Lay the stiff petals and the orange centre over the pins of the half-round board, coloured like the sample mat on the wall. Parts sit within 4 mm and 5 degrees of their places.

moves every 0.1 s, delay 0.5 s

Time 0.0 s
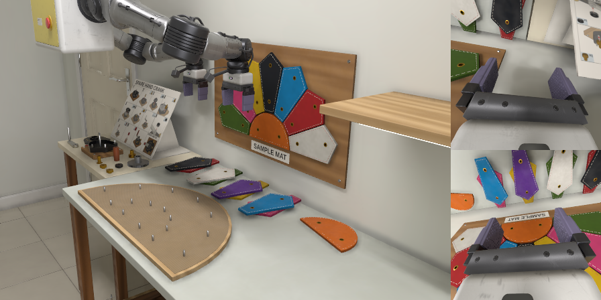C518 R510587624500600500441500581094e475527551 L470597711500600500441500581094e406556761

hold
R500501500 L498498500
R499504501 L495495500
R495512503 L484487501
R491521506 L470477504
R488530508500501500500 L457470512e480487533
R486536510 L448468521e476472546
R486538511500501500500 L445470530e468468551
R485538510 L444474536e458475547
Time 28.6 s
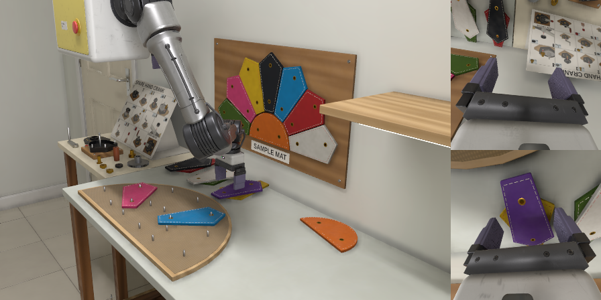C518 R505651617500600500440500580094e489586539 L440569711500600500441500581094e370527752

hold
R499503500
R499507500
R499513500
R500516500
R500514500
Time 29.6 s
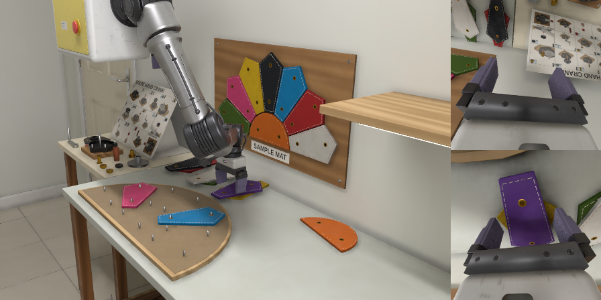C518 R505656617500600500439500579094e488587541 L440569711500600500441500581094e370527752

R500500500501500500478
hold
R500500500500500500500
hold
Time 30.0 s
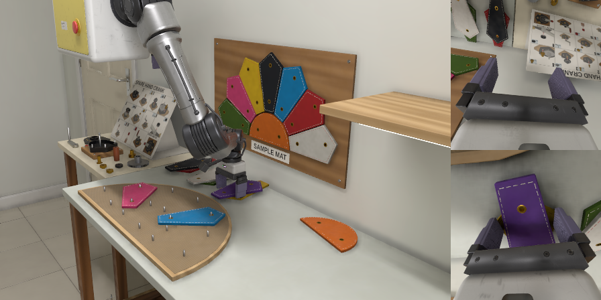C518 R505658617500600500439500579094e487587542 L440569711500600500441500581094e370527752

hold
hold
hold
hold
R500498500
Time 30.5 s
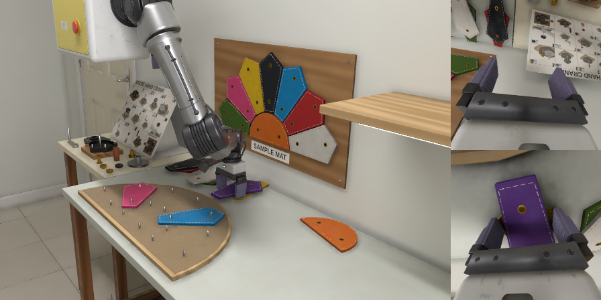C518 R505659617500600501439500579086e487587541 L440569711500600500441500581094e370527752

R500495499
R502489497
R506484493500501500500
R513482482
R521485471500502500500
R528491461500503500500
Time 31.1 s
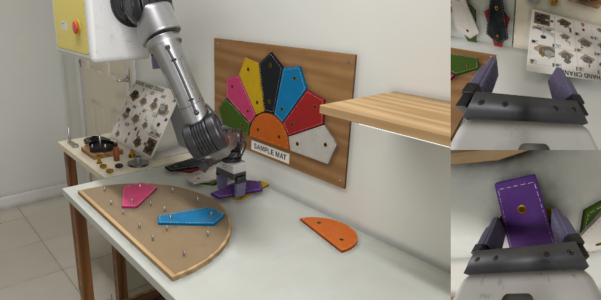C518 R505658617500600500439500579084e487587541 L440569711500600500441500581094e370527752

R530498457500503500500e512478469
R530504457500503500500
R529508461
R522510469499502500500
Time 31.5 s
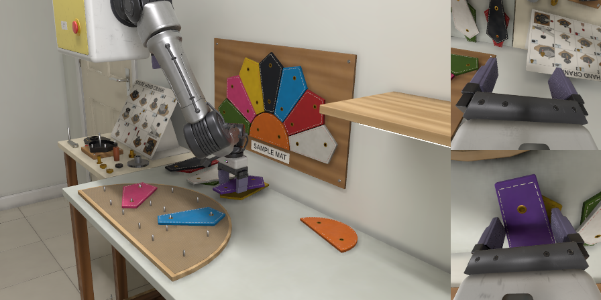C518 R508652612500600500440500580084e490583534 L440569711500600500441500581094e370527752

R516511477
R509512487500501500500
R505512493
R502511498
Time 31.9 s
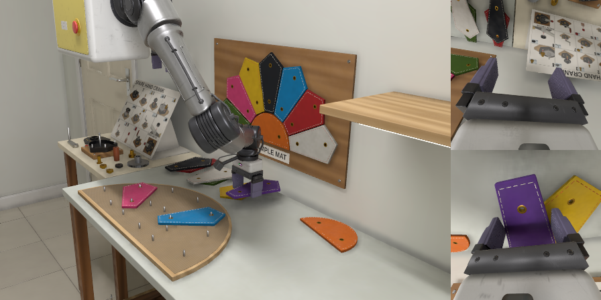C518 R519651597500600501443500582084e494576525 L440569711500600500441500581094e370527752

R500509500
R500507501
R500506500
hold
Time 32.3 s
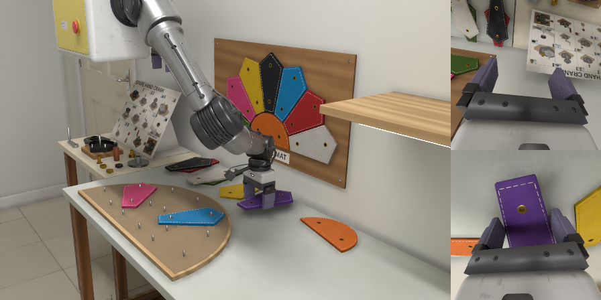C518 R527656587500600500445500583084e495573521 L440569711500600500441500581094e370527752

R500501500
hold
hold
R500500500500500500510
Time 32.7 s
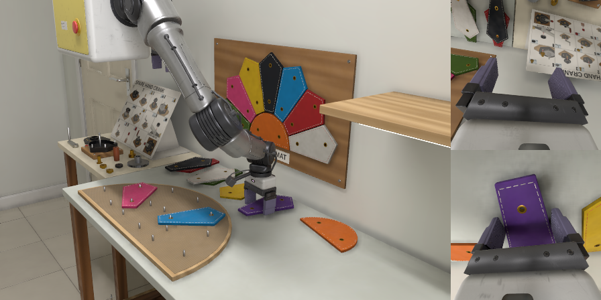C518 R527660586500600500445500583084e494575523 L440569711500600500441500581094e370527752

hold
hold
hold
hold
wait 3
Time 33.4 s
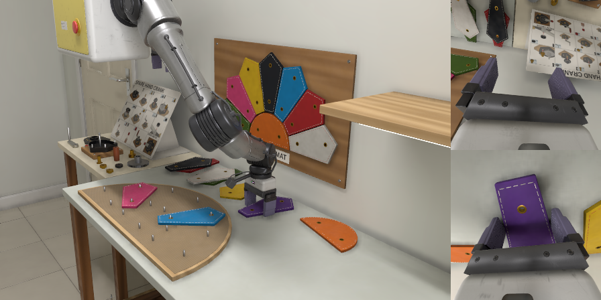C518 R527660586500600500445500583084e494575523 L440569711500600500441500581094e370527752

R500497500
R500493500
R500484503
R499476510
R497472526501499499500
R495474541501498498500
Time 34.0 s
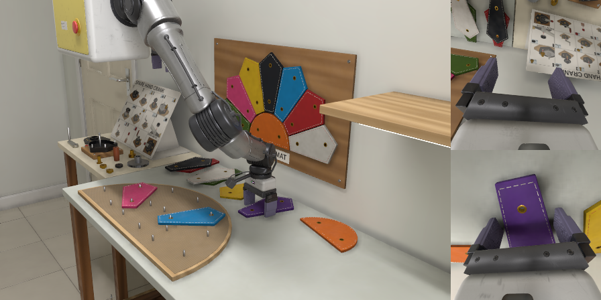C518 R527660586500600500445500583094e494575523 L440569711500600500441500581094e370527752

R493483554502497498500
R492493561502497498500
R492503561501497498500
R493510556501498498500
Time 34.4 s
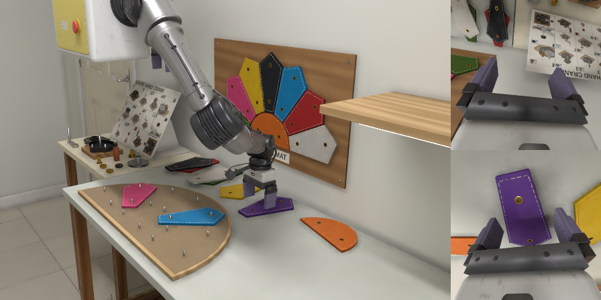C518 R527651591501600500444500583094e496573522 L440569711500600500441500581094e370527752

R494513545501498498500
R496512533501498498500
R498508519
R499505508
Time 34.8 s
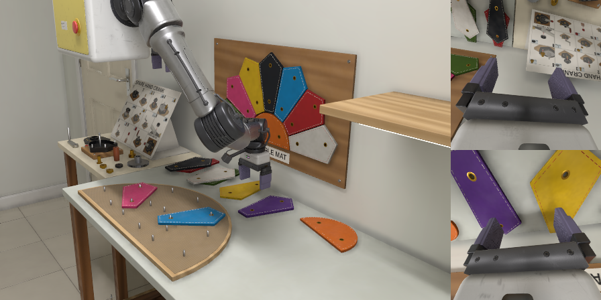C518 R523647615503600503441500581094e496581538 L440569711500600500441500581094e370527752

R500502502
hold
hold
hold
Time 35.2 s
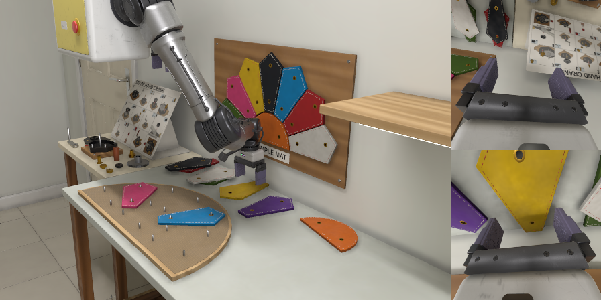C518 R522652629506600504439501579094e495585550 L440569711500600500441500581094e370527752

hold
R501503500
R501507501
R501512502501500500500
R500515502
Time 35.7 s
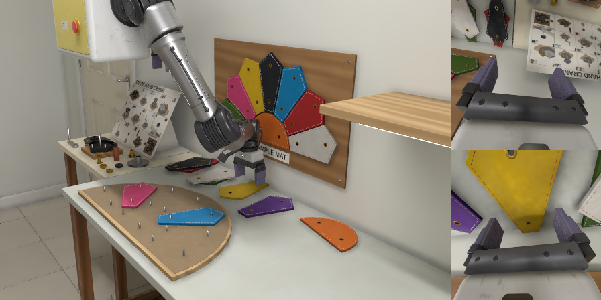C518 R522653630506600504439500579094e495586553 L440569711500600500441500581094e370527752

R500514500
R500510500
hold
hold
hold
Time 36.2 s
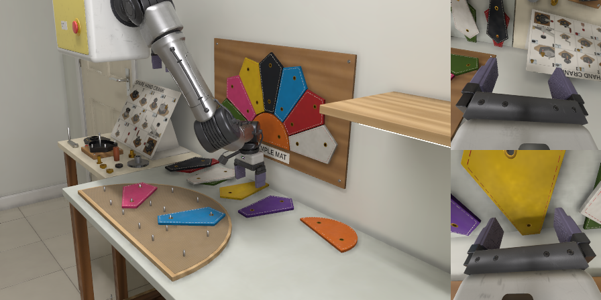C518 R522656630506600505439500579094e494587554 L440569711500600500441500581094e370527752

R500500500500500500478
hold
hold
hold
